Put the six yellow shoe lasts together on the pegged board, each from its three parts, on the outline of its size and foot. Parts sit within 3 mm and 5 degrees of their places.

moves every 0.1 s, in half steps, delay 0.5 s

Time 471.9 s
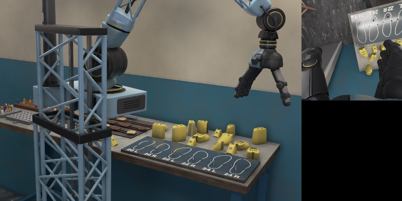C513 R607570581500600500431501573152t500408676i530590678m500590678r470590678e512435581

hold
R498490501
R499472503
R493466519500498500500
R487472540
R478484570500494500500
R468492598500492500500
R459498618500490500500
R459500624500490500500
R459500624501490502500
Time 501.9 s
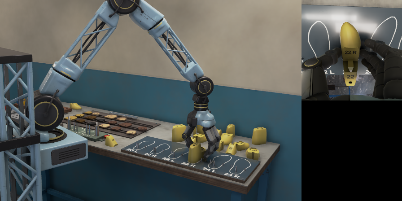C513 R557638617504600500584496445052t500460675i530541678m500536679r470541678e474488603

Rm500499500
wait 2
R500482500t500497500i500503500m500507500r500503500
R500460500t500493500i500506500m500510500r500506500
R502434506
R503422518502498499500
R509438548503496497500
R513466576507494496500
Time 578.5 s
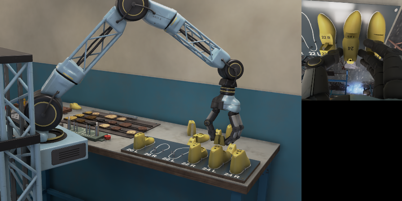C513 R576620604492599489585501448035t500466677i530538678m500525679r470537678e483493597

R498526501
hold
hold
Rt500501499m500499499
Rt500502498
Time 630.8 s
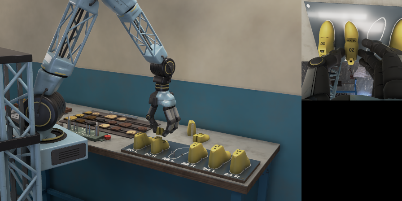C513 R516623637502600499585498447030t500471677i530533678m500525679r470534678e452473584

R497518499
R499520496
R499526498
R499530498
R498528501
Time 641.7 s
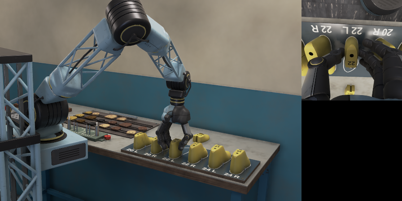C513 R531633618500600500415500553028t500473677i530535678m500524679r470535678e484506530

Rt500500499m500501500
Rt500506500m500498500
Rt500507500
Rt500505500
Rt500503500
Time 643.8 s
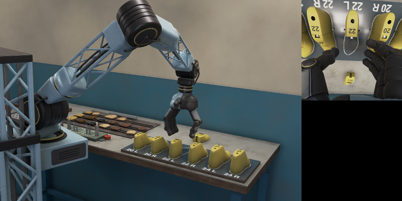C513 R542623637497600496415500552068t500454676i530544678m500545678r470544678e497511548

R550534585496500501500e537558591
R532540555e526546563
R517534528e515528533
R506520506e506512506
hold
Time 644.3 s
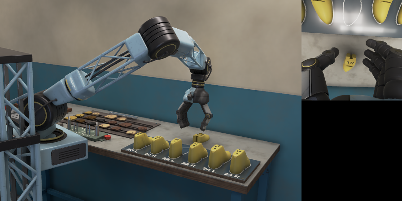C513 R558624665494599491414499552068t500454676i530544678m500545678r470545678e512525576

hold
hold
hold
hold
R500514500
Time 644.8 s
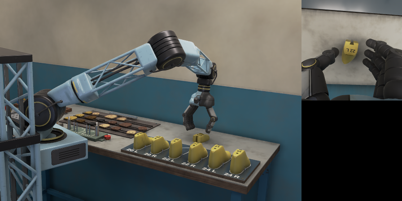C513 R564631675493599490414499552068t500454676i530544678m500545678r470545678e516532585

R500528500
R500538500
R500538500
R500530500
R501520502
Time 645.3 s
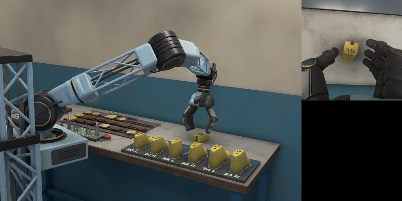C513 R564632675494599490414500552068t500454676i530544678m500545678r470545678e516532584

R500510500
hold
hold
hold
Rt500510500m500490500
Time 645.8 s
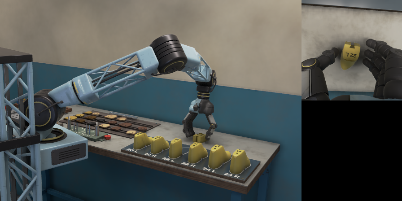C513 R564640675493599490414500552068t500454676i530544678m500545678r470545678e517536585

Rm500488500
Rm500488500
Rm500491500
hold
Rm500495500
Rt500502499m500493499
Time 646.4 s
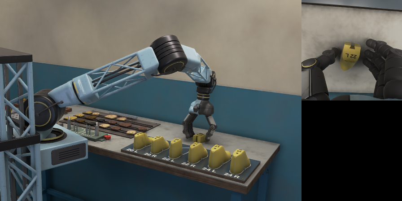C513 R564641675494599490414500552065t500455676i530544678m500543678r470545678e517536585

Rt500504499m500491498
Rt500505499m500490498
Rt500506499m500489497
Rt500508499
hold
R500496500
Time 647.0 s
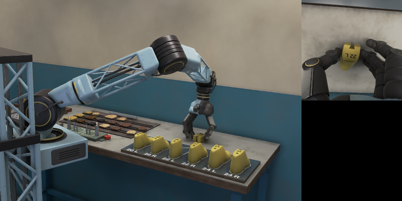C513 R564641675494599490414500552044t500462676i530544678m500529678r470545678e517536585

R499480498e497494497
R496460495e493484490
R487430477500498500500e481460472
R474410458500496500500e469438453
R459410429500494500500e456426428
R447428410500494500500e449426411
R441458397500494500500e448436401
R436480394501492502500e449446403
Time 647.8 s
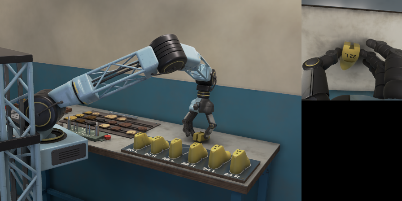C513 R564636674494599490414500552043t500462676i530544678m500529678r470545678e515532583

R436496394501492502500e447456405
R438500396499492503500e445460410
R445500406499494503500e447468424
R455500424501496502500e456476438
R471500453e471486461
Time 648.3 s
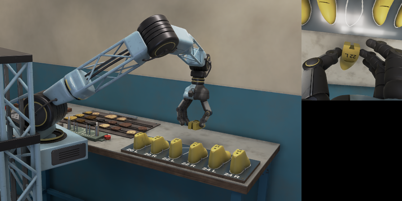C513 R552619654496599490412501547043t500462676i530545678m500529678r470545678e503514561

R484500476501498502500e486494481
R496500493
hold
R499500498
hold
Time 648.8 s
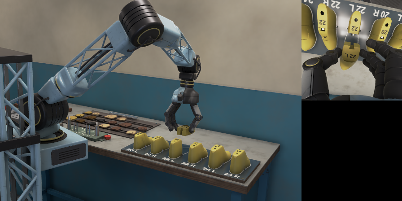C513 R538619631496599490409501542043t500462676i530545678m500529678r470545678e491506543

hold
hold
R500504500504500499500
R499508498507502496500
R497512499
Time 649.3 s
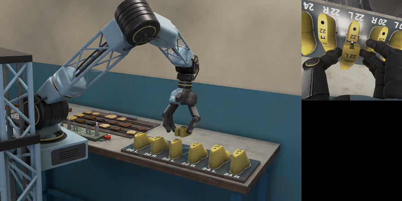C513 R537619629495599490409500541043t500462676i530544678m500529678r470545678e490506542

R498514501
R500518500
R499518498
R497522499
R498526501
R499532498
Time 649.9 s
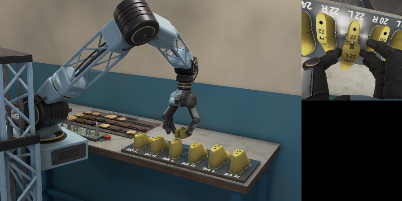C513 R537621629497600493409500542043t500462676i530545678m500529678r470545678e490507540

R499532498
R498532501502498499500e516518497
R500532500e516518497
R499532498e515516500
R498528501e511514503
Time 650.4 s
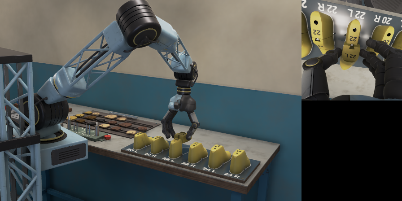C513 R537627629497600493409500542043t500462676i530544678m500529678r470545678e492509541

R498522501
R500516500
hold
hold
hold
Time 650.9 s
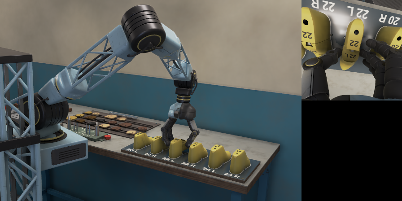C513 R537635629497600494409500541043t500462676i530544678m500529678r470545678e496513541

Rt500501500m500499500
hold
Rm500499500
Rt500501500
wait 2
Rt500497500m500502500
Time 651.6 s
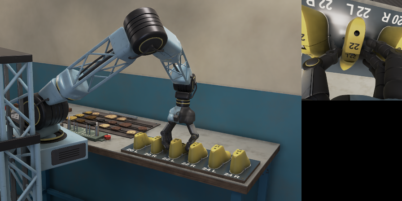C513 R537638629497600494409500541045t500462676i530544678m500531679r470545678e496514541

Rt500496500
Rm500502500
R500502500t500499500m500502500
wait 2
Rm500501499
Rm500501499
Rm500502500
Rm500503500
hold
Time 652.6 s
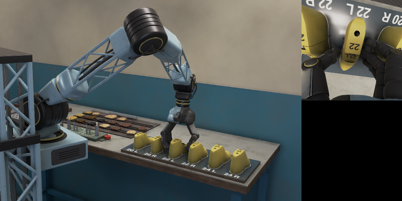C513 R537638629497600494409500541052t500459676i530545678m500534678r470545678e497514541

hold
R500480500
R498460501
R493434504498502501500e474470498
R487426511498504501500e469464501
R465442530500512500500e473464515
R440468548501520502500
R414490567501528504500
R399496578501532504500e487464559
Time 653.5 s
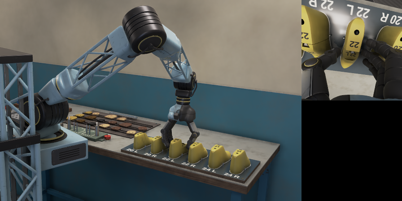C513 R536633629497600494409500541055t500459676i530544678m500537678r470545678e493510540

R390498583501534504500e487466565
R388500585501536504500e485468567
R388500585501536504500e484470570
R388500585504536505500
R390500585504536505500
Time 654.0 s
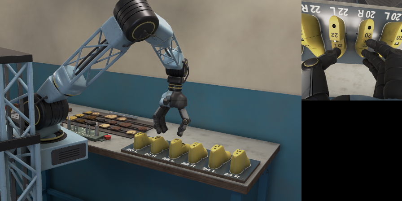C513 R522623640495600495417499555055t500459676i530545678m500537678r470545678e487501549

R390498585504536505500
R388500585503536503500e476474577
R390500585503536503500
R392500582505534503500
R392500582505534503500
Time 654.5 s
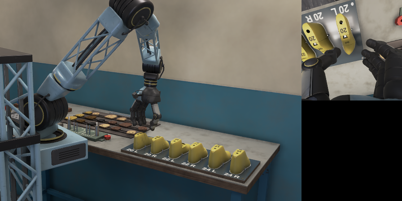C513 R494623661492600498438497579055t500459676i530545678m500537678r470545678e482492568

R397500578505532503500e466484573
R402500577505532503500e479496567
R408500573506530505500e479498565
R409498570505530503500e472498565
R409498570505528503500e489508564
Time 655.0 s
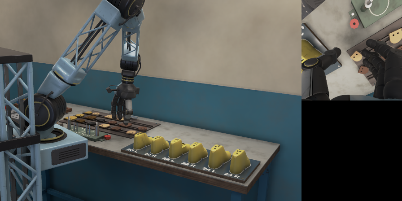C513 R466623682490599503466494594055t500459676i530545678m500537678r470545678e473485590

R405500572504530501500e512524565
R404500574505532503500e523536573
R397500578505532503500e521544581
R395500579504532501500e517550589
R393500580504534501500e512558599
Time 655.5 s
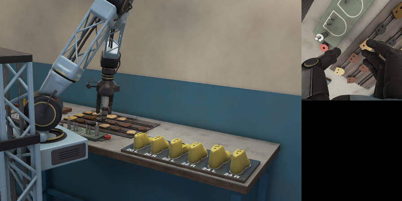C513 R441623701490599509493491599055t500459676i530545678m500537678r470545678e467484607

R390500583504536501500e508566606
R395500579506534500500e504570608
R402502575506532500500e486562603
R406500569504530501500e453534590
R406500569504530499500e425514580
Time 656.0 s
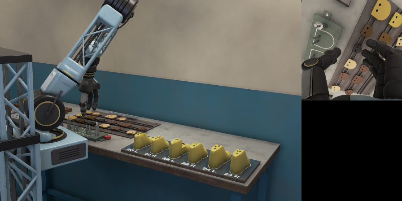C513 R415623721493599514521488597055t500459676i530545678m500537678r470545678e471496630

R408502567504530499500e412508574
R417512562506528498500e417512568
R429520556506524498500e427516563
R451528538504514499500e449518545
R474530519503508501500e473516527
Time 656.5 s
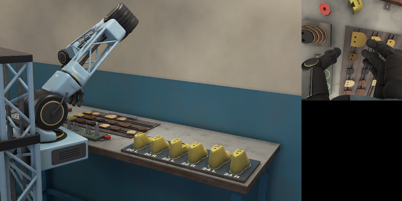C513 R389623741497598519548485587055t500459676i530545678m500537678r470545678e463508655

R493520504
hold
hold
hold
hold
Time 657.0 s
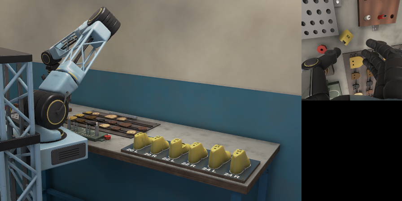C513 R371628754503598521564482575055t500459676i530545678m500537678r470545678e447513669

hold
R499510498500504500500t500504499i500497500m500498500r500497500
R499522498500506500500i500495500r500495500
R499536496499506498500t500503500
R499544498500506500500i500495500r500495500
R501544497i500495500r500495500e497518516
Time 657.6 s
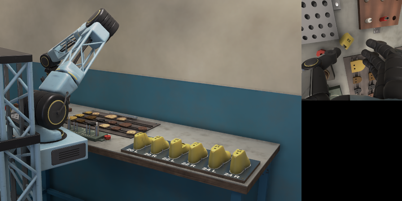C513 R370629754502598522565482574055t500459676i530545678m500537678r470545678e447513669

R502536499i500495500r500495500e500518515
R500524500t500503499i500499500m500499500r500499500e499514511
R499512504t500501500i500498500m500501500r500498500e498508507
R502504512i500499500m500501500r500499500e500508506
R506500519t500499500e500510508
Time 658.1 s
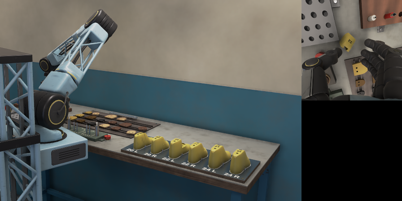C513 R370637754503598521568482571050t500462676i530539678m500535678r470539678e445516672

R505500524e499512509
R503500522e499512509
R504500520e499510509
R505498515e500506506
R502494506
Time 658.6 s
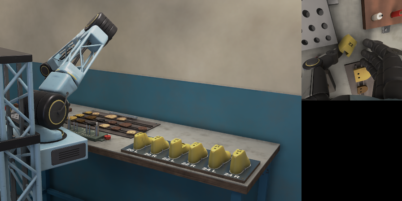C513 R371642756503598522568482571049t500463676i530535678m500535678r470536678e445519675

R499486496500502500500
R501472491496514501500
R505460490492530502500e496482489
R502458493491538505500e493488492
R497466499489538505500
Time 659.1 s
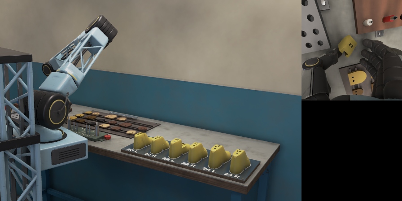C513 R372642761503598521568482571050t500462676i530535678m500536678r470535678e445521676

R491480505487538506500
R486492509489538505500
R484500509489538505500
R485502507489538505500e485516519
R487502504489538505500e489518518
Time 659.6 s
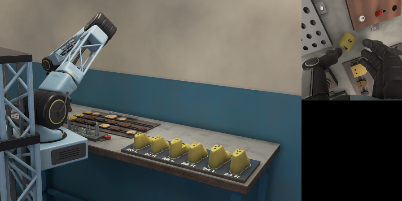C513 R372634759504599516582487556050t500463676i530535678m500536678r470535678e443517674

R490504501491536505500
R494500500495522504500
hold
hold
R499500498500500500500
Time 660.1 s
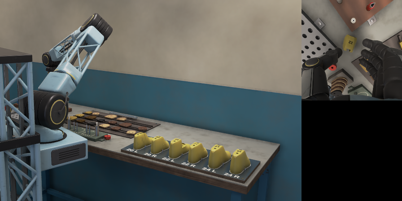C513 R368632760502600504596496526050t500463676i530535678m500536678r470535678e439520678

hold
R500500500
R500504500500506500500
R502512499500510500500
R502522499498514501500
R503530501498516501500
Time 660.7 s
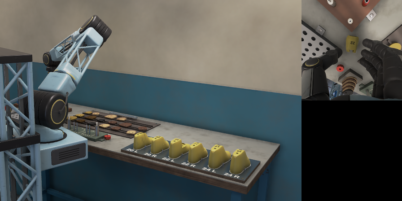C513 R367632760501600501599499513050t500463676i530535678m500536678r470535678e438521679

R503536501500512500500
R502538499500506500500e501518510
R501530497e503516510
R500520500e502512508
R500508500
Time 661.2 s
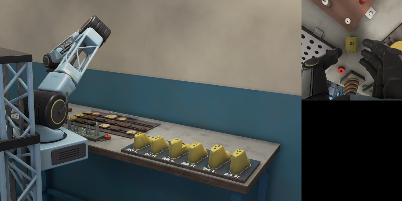C513 R367637760501600500600499504050t500463676i530535678m500536678r470535678e437522680

hold
hold
R499498498
hold
hold
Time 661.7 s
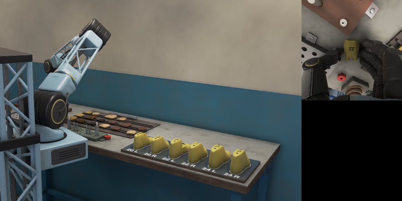C513 R368643760501600500600499501050t500463676i530535678m500536678r470535678e437525682

Rt500507500m500489500
hold
hold
hold
Rt500503500m500495499
R500500500t500504500m500493499
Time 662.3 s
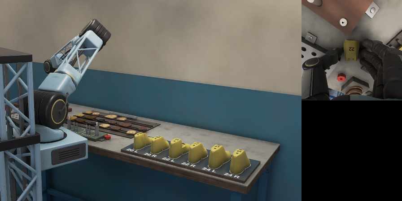C513 R368643760501600500600499501049t500463676i530535678m500535678r470535678e437525682

Rt500505500m500492498
Rt500506499m500490498
Rt500507499m500490497
Rt500507498m500488497
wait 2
R501482497
R506460494
R522428483502502499500e518456463
R542408468500504500500e533440444
R569404447500508500500e549426424
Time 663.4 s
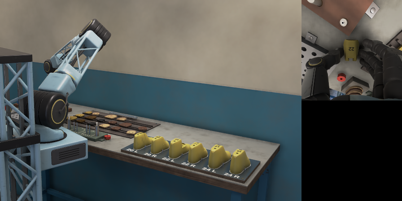C513 R368643760501600500600499501033t500469676i530535678m500526679r470535678e437525682

R587416431498510501500e557422409
R597446421498510501500e560432404
R600474418498510501500e557444407
R602492418498510501500e554452410
R603496420498510501500e548456412
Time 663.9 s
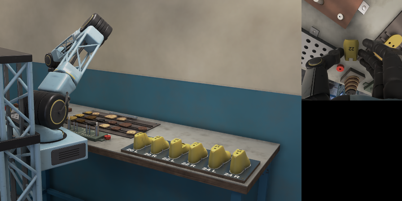C513 R373628756501600500600499500033t500469676i530535678m500526679r470535678e443513671

R602500418498510501500e543460411
R600500418497510499500e539464410
R602500418497510499500e532466408
R603500420498510501500e528468408
R599498421498510501500e524470409
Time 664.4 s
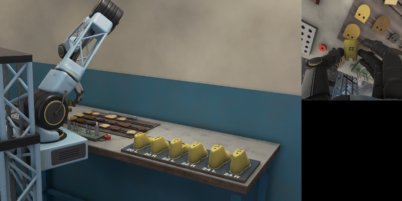C513 R398619736500600501600500491033t500469676i530535678m500526679r470535678e457497647

R598498423499508498500e518474411
R596500424499508498500e513478414
R596500424498510501500e511480415
R595498422498510501500e507482416
R595500422498510501500e505484417
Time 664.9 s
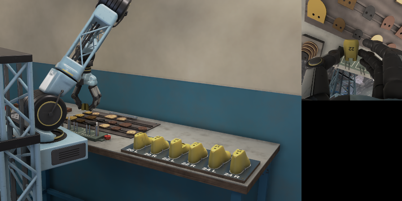C513 R424619715500600500598500482033t500469676i530535678m500526679r470535678e465488623

R596500424499510498500e503488422
R596500424499510498500e501490424
R597500421499508498500e501492424
R599500421498510501500e503496428
R601500420498510501500e501498429
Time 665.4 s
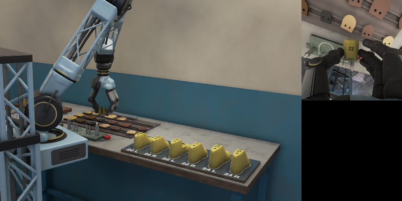C513 R449619695500600500597500474033t500469676i530535678m500525679r470535678e468483600

R601500420500510500500e499500431
R600498418499510498500e501502435
R600500418499510498500e504506438
R601500420497510499500e505510442
R601500420497510499500e505512444
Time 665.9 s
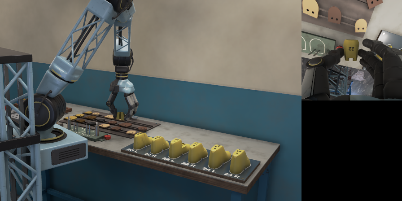C513 R472619678500600500594500467033t500469676i530535678m500525679r470535678e469482584

R601500420499510498500e507514448
R601500420499510498500e509514449
R600500418499510498500e512518452
R599500421499510498500e513520454
R591500428499508498500e515522460
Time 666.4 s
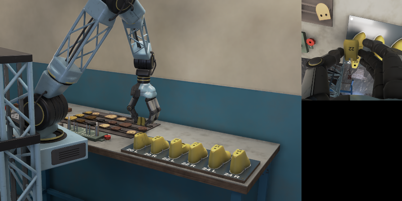C513 R500619655500600500591500458033t500469676i530535678m500525679r470535678e470484563

R579500438497508499500e513518469
R555504455
R530512476
R512514492499502498500
R504508499
